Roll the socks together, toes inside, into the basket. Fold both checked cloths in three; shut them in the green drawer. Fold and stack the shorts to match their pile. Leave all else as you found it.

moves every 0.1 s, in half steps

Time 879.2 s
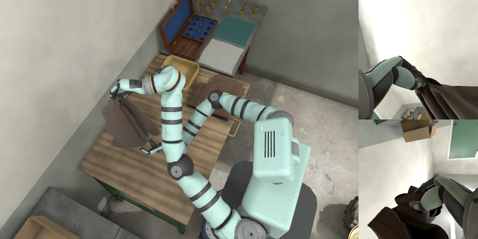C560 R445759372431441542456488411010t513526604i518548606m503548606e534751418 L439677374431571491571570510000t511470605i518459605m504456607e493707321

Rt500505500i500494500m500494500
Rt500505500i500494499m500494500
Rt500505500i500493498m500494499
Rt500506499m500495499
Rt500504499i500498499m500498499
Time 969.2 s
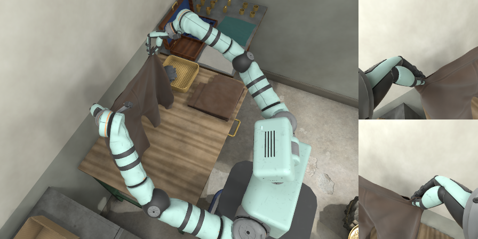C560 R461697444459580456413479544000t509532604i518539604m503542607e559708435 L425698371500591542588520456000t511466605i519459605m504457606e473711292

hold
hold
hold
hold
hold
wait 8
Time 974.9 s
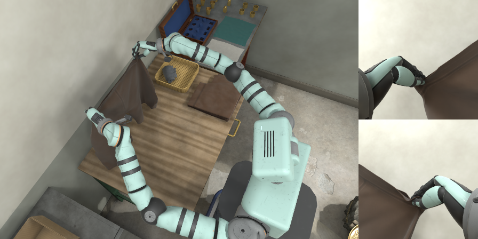C560 R442716454431569481428435524000t509532604i518538604m503542607e554726437 L406716381457573552568565466000t511466605i519459605m504458606e469732290

R537528480494498489500 L534528478496502491500
R538524478494498491500 L534526478498502488500
R538524478494500489500 L536524478498502488500
R539524480494500489500 L539522480496502489500e495512478
R539524480494500489500 L536524478495502487500e495508478
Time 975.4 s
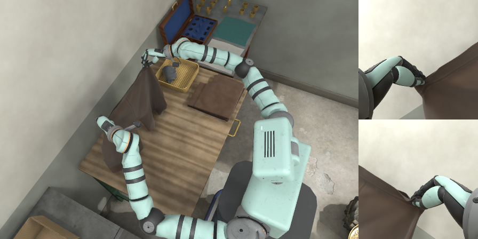C560 R451724449437574477423443528000t509532604i518538604m502542607e565727443 L415724376465579551574556463000t511466605i519459605m504458606e467739283

R539522480494500489500 L536524478495502487500
R539524480494500489500 L536524478496500489500
R537526480492500489500 L537524480496502489500
R537526480492500489500 L535526480496502489500
R537528480492500489500 L534526478498502488500
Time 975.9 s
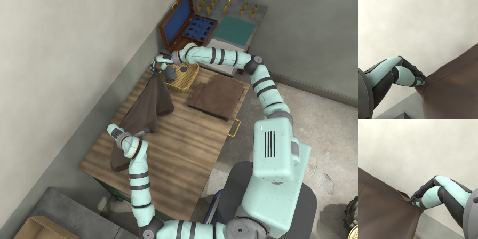C560 R461732444444578472418453532000t509532604i518538604m502542607e576727446 L425732371474583549579547461000t511466605i519459605m504457606e466743277

R535528480492500489500e526492505 L534528478497502486500
R535526480494500489500 L535526480497502486500
R537526480494500489500 L535526480496502489500
R535528480492500489500 L533526481496502489500
R533528483492500491500 L533526481498500488500
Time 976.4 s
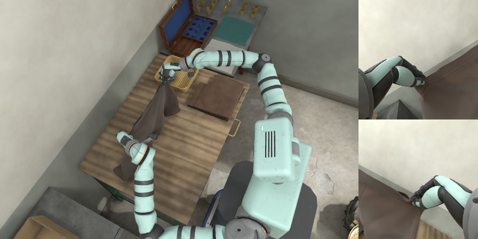C560 R471740439451580466414463536000t509532604i518538604m502542607e585725448 L435741366484587547583537459000t511466605i519459605m504457606e466747271

R533528481492500491500 L533528481498500488500
R533528481494500489500 L533528481498502488500
R531526483494500489500 L531526481496502489500
R529524484494500491500 L527522482496502489500
R524518487494500493500 L521518485498502492500
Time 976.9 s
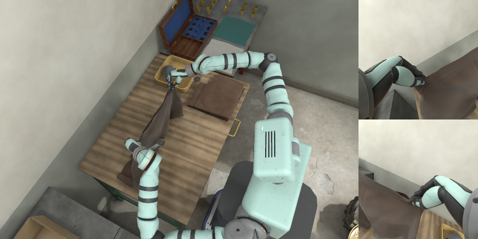C560 R479748435457582462412472538000t509532604i518538604m502542607e592725448 L443749362494589545586527457000t511466605i519459605m504457606e467751266

R516512490 L516512490499500494500
R509506494497500496500 L509504494499500496500
R503500495500500498500
R502496498
hold
hold
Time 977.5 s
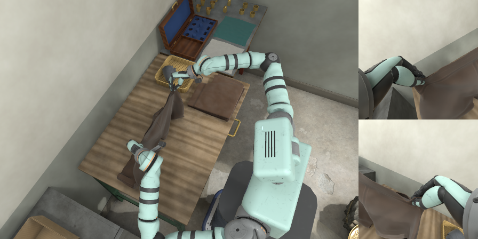C560 R480750435458582460412474539000t509532604i518538604m502542607e593725448 L444750362496589545587526457000t511466605i519459605m503457606e467752265

hold
hold
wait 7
R509500494498500500500 L509502492
R518506488 L516508488502500498500
R525512484498500498500 L525512484
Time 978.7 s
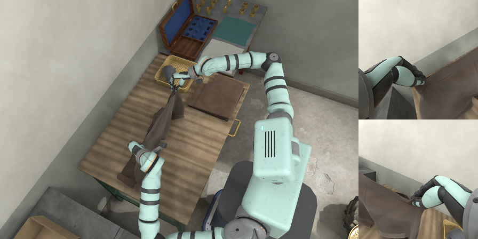C560 R482751434458581460412474539000t509532604i518538604m502542607e595725448 L446752361496589545587525457000t511466605i519459605m503457606e468753264

R531516483496500499500 L531516481501502496500
R535520480496500499500 L534520478501502496500
R537522480495500497500 L534522478503502495500
R537524480495500497500 L535524480503502493500
R537524480494498499500 L536524478501500494500
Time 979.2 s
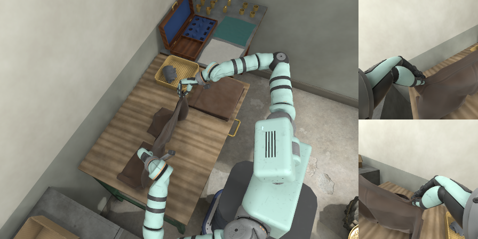C560 R491758429459580457411477540000t509532604i518538604m502542607e603724448 L455758356501588547587523456000t511466605i519459605m503457606e469757258

R537524480494498499500 L536522478501500496500
R537524480495500497500 L537524480501502496500
R536526478496500499500 L537526480503502495500
R534526478496500499500 L535526480503502495500
R535526480496502499500 L534526478501500496500
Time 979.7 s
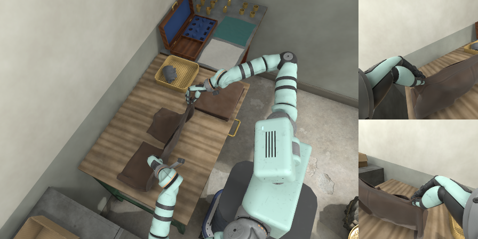C560 R501766424460578453411480541000t509532604i518538604m502542607e611722446 L465766351504587549588520456000t511466605i519459605m503457606e472763252

R535528480496502499500 L534526478501500496500i496523487
R535528480496500499500 L535526480503502495500
R535528480496500499500 L535526482503502495500
R533526481496502499500 L531526481
R529524484496502501500 L527524482502500498500
